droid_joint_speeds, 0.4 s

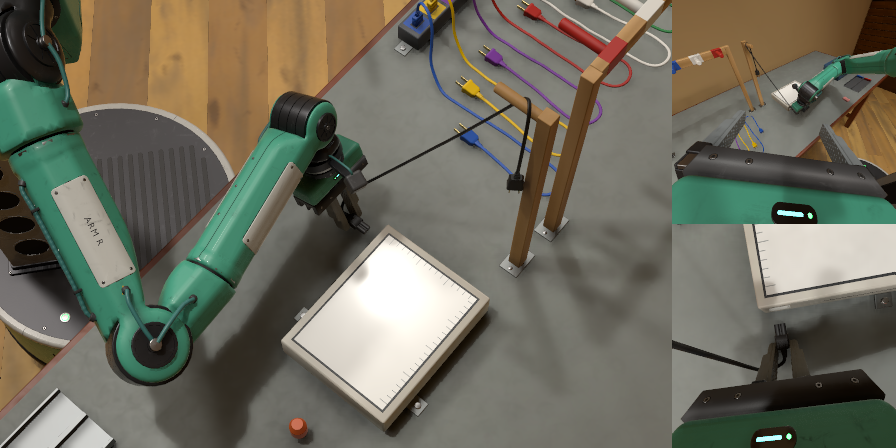R joints 30 60 -45 125 -137 100 -82, 479 -364 30, 22 -26 -94, -75 -66 1, 18. L joints 66 30 -35 113 -80 71 -27, 522 12 420, 5 -91 -41, -97 5 -24, 110. Torso joints 593. Camera 419 -1140 1525, 2 46 -89, 99 -15 -5

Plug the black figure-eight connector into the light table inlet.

[0.00, 0.04, 0.01, -0.10, 0.02, -0.10, -0.08, 1.00, 0.00, 0.00, 0.00, 0.00, 0.00, 0.00, 0.00, 0.00, 0.000]
